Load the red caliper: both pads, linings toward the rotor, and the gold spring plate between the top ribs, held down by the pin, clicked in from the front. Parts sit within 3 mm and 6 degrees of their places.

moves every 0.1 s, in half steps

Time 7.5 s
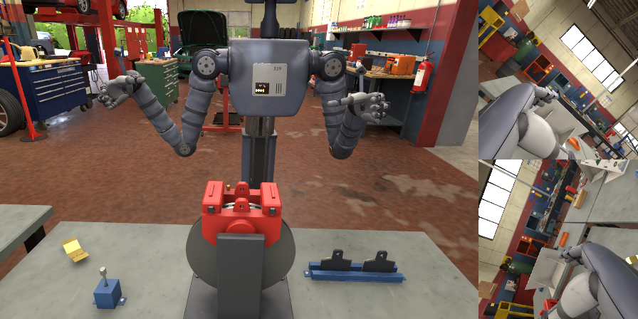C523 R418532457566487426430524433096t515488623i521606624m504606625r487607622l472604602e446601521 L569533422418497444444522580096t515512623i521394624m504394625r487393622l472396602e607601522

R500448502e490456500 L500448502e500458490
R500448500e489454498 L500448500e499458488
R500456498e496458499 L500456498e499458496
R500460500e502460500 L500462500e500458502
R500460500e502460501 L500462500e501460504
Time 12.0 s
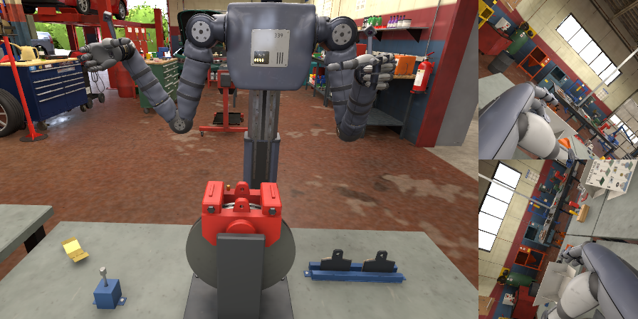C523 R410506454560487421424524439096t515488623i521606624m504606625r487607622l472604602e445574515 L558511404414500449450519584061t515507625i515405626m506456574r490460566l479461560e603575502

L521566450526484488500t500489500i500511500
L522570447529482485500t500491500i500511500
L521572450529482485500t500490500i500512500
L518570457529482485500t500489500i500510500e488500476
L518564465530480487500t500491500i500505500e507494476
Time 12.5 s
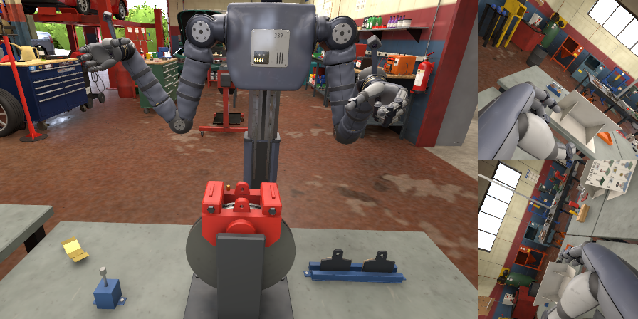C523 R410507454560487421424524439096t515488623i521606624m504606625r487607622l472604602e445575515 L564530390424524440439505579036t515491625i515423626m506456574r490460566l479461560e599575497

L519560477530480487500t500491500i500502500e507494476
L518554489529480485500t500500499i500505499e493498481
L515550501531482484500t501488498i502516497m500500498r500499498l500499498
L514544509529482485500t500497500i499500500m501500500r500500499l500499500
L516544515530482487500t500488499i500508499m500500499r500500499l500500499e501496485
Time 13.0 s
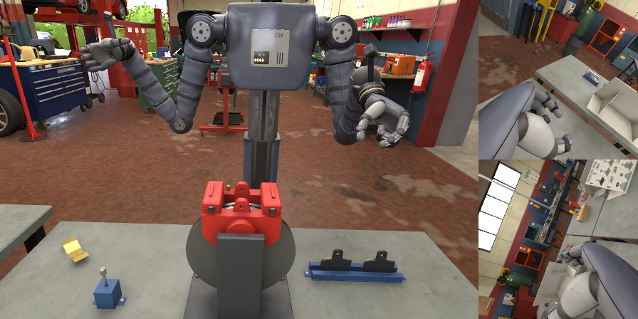C523 R410506454560487421424524439096t515488623i521606624m504606625r487607622l472604602e445575515 L570547388442553438424492565020t516479624i516432625m506457573r490460565l479460559e598575492

L519544518530482487500t499502500i498491501m500500501r500500501l500500501e513494485
L520544522529482485500e514492482
L520544522531482484500t500505501i500493501e504494483
L521544518531482484500e495496481
L520546514530482487500e491496481
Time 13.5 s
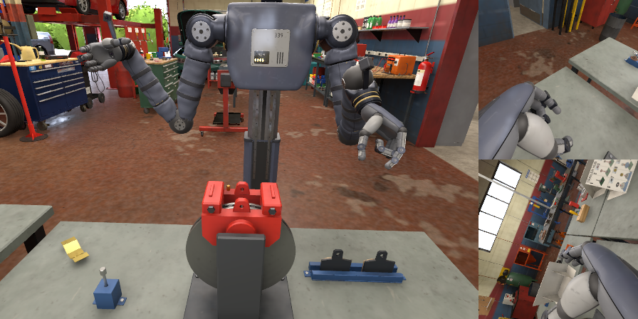C523 R411506454560487421424524439096t515488623i521606624m504606625r487607622l472604602e445574515 L576559393458573446414488550024t515481624i515426625m506457574r490460566l478461559e599573488

L521548509530482487500
L521552501530482487500
L519554493529482485500
L518556489529482485500
L519556485530480487500
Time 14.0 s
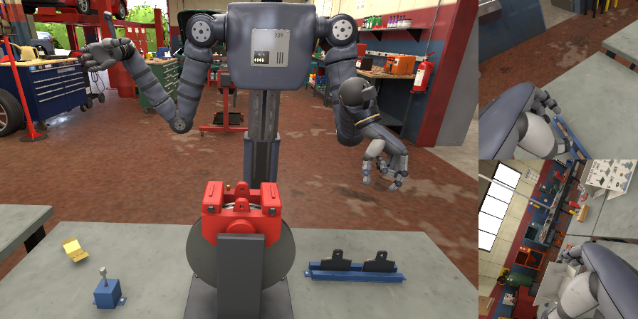C523 R411506454560487421424524439096t515488623i521606624m504606625r487607622l472604602e445574515 L582575394478591465405488529025t515481625i515426626m506457574r490460566l478461560e596572482

L519558485530480487500
L519558485529482485500
L519558485529482485500e488484460
L519560485530482487500
L519562485530482487500
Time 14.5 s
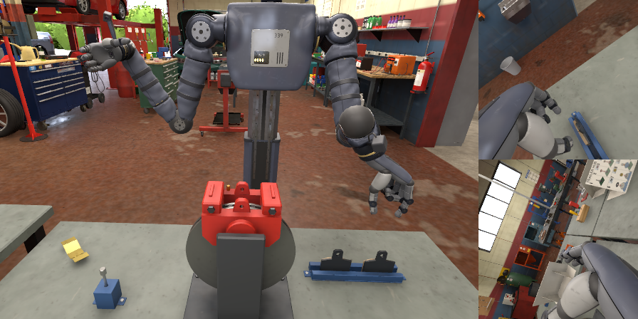C523 R411506454560487421424524439096t515488623i521606624m504606625r487607622l472604602e445575515 L588592391494599489401495509024t515481625i515426626m506457574r490460566l478461560e592568472

L518564488526484488500
L510562491517490492500
L505550497507496496500
L502526500
L500508502
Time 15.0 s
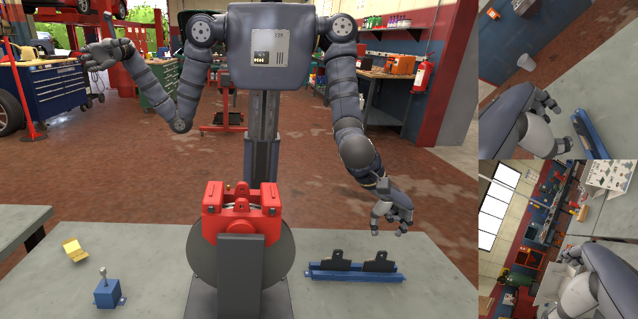C523 R410506454560487421424524439096t515488623i521606624m504606625r487607622l472604602e445574515 L591604390500600500400500502024t515481625i515426626m506457574r490460566l478461560e588566467

hold
hold
L502524500
L506548501
L507558502
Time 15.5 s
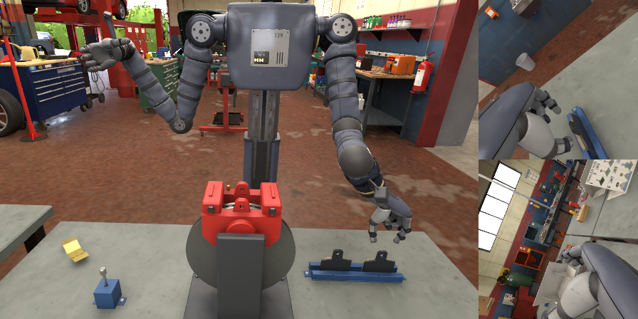C523 R410506454560487421424524439096t515488623i521606624m504606625r487607622l472604602e445574515 L591610390500600500400500502024t515481625i515426626m506457574r490460566l478461560e588567468

L504554501
L502544500
L500534500t500494500i500505500
L500522500t500493500
L500516500i500506500
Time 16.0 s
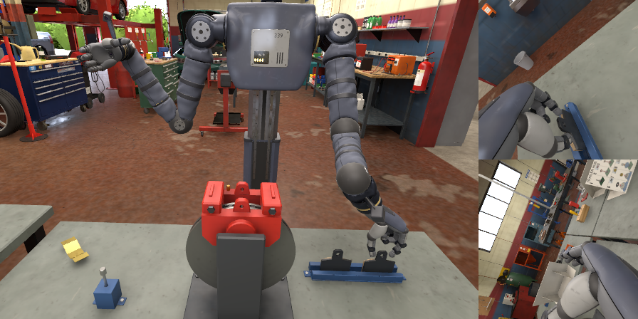C523 R410506454560487421424524439096t515488623i521606624m504606625r487607622l472604602e445574515 L592620390500600500400500502017t515476625i516430626m506457574r490460566l478461560e586568469

Lt500494500i500506500
Lt500495500i500506500
Lt500495500i500506500
Lt500499499i500502499
Lt500495498i500506498r500500499
Lt500491497i501510497m500500497r500500497l501500498
Lt500489497i501510497
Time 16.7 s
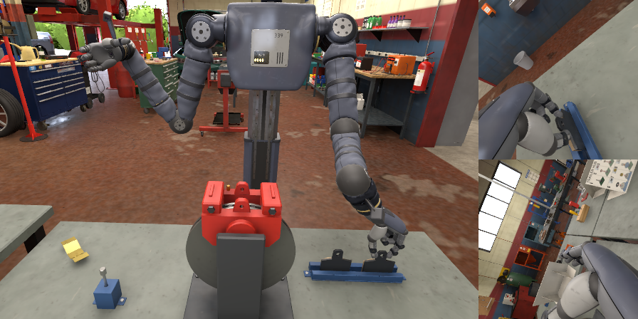C523 R410506454560487421424524439096t515488623i521606624m504606625r487607622l472604602e445574515 L592621390500600500400500502011t515471624i515435625m506457574r490460566l478461559e586568469

Lt501490498m500500497r500500497l501500497
Lm500500497r500500497
Lm500500497r500500497l501500498
L500496500m500500497r500500497l500500498
L500478500e510498500
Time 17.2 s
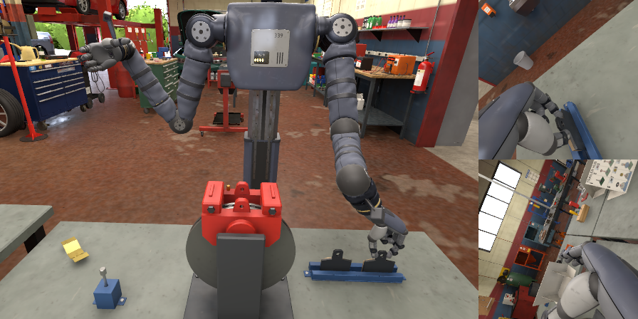C523 R410506454560487421424524439096t515488623i521606624m504606625r487607622l472604602e445574515 L592621390500600500400500502010t515471624i515436625m506456569r490460561l479460555e586568469

L500458500m500500497r500500497l500500498
L500448500500512500500
L499448502500526500500m500500497r500499498l500499498
L499458502500534500500
L498470500500536500500m500499498r499499499l500499498
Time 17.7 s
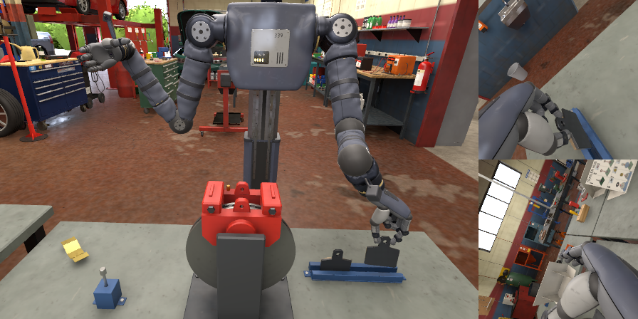C523 R410506454560487421424524439096t515488623i521606624m504606625r487607622l472604602e445574515 L591610390500600500401500515010t515471624i515436625m506456565r491459558l479460553e592568471

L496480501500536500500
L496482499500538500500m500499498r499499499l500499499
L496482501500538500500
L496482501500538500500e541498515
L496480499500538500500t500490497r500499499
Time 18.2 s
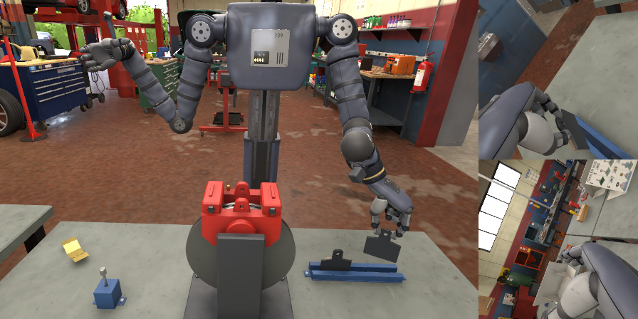C523 R410507454560487421424524439096t515488623i521606624m504606625r487607622l472604602e445574515 L590605390500600500412500548010t515471624i515436625m506455563r490458557l478458551e601569476

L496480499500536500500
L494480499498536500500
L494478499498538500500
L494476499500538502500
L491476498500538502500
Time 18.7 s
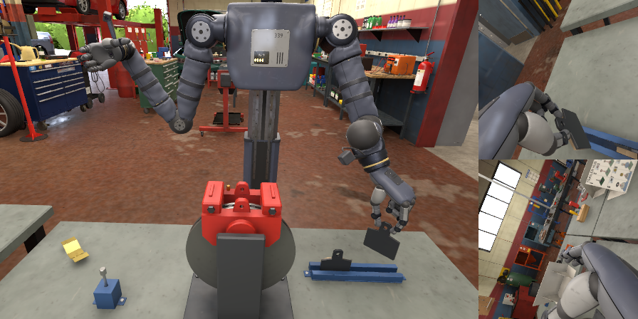C523 R410506454560487421424524439096t515488623i521606624m504606625r487607622l472604602e445575515 L589599389500600500437500577010t515471624i515436625m506455562r490458556l478458551e610567479

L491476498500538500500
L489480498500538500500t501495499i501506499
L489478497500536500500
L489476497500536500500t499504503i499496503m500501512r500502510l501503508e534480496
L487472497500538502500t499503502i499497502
